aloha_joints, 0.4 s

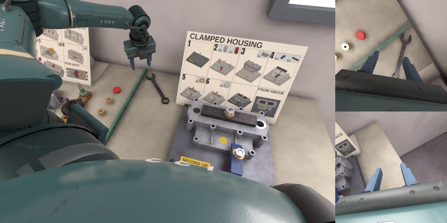R joints 62 82 -77 133 -142 55 63, 452 -296 1053, 70 7 -71, 9 -100 0, 47. L joints 99 68 -117 85 -100 70 83, 484 502 990, 11 22 -97, 89 -46 -1, 60. Torso joints 498. Base. Head 38 52. Camera 88 46 1419, 49 38 -79, 62 -79 0
[1.719, 1.191, -2.034, 1.476, -1.739, 1.217, 1.440, 0.55, 1.076, 1.424, -1.339, 2.329, -2.483, 0.959, 1.091, 0.43, 0.498, 0.000, 0.000, 0.000, 0.665, 0.906]

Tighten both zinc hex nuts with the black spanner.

[1.732, 1.208, -2.029, 1.495, -1.742, 1.236, 1.439, 0.55, 1.076, 1.424, -1.339, 2.330, -2.483, 0.959, 1.091, 0.43, 0.498, 0.000, 0.000, 0.000, 0.664, 0.906]
